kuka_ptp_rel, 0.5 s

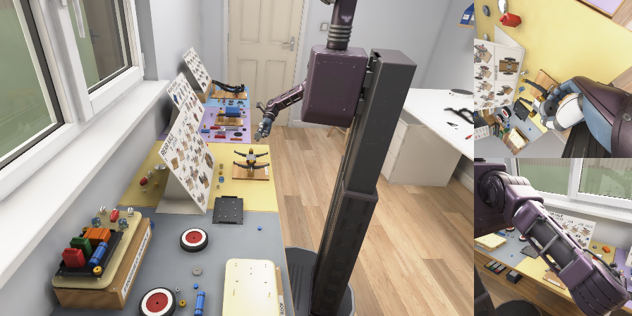R joints -7 67 -28 81 133 -60 47, 322 -287 137, 0 100 -1, 26 -1 -97, 29, tips 13 19 104, 20 60 105, 6 60 105, -9 36 47, -18 35 43. Torso joints 765. Base. Camera 84 950 734, 23 -83 -50, -96 -28 3

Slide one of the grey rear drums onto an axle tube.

PTP_REL {A1 -0.24, A2 0.26, A3 -0.03, A4 0.90, A5 -0.14, A6 0.72, A7 0.45}
GRIP(13.9)
SET_base({forward -24.1, left -83.1, turn_left 12.77})
